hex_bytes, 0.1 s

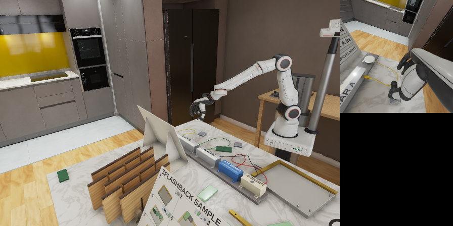R 160 661 1405, -30 94 -16, -50 -1 87, 30, tips 23 31 156, 23 102 158, 9 62 105, -14 57 93, -31 56 82. Base. Camera 795, -2 40 92, 100 4 0

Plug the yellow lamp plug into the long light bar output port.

79680C784800800800C85800800800800800800800800800800800800800800800800800800
